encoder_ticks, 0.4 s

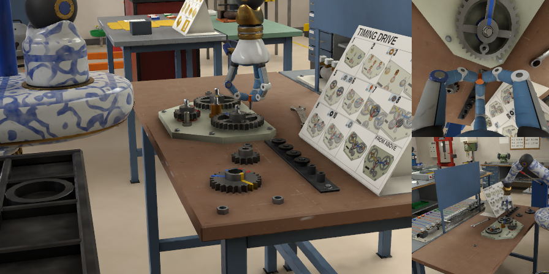R joints -32 45 -45 108 45 45 -30, 506 -19 99, 1 0 -100, 99 -13 1, 10, tips 0 -14 132, 11 6 132, -11 6 132. Torso joints 578. Base. Camera 71 -1472 452, 21 94 -28, 97 -22 -3
1683,2563,1535,3282,2556,2564,1701,10,0,-14,132,11,6,132,-11,6,132,578,0,0,2048

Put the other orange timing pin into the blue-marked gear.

1631,2581,1544,3291,2581,2548,1800,0,0,-11,130,7,4,130,-7,3,129,578,0,0,2048
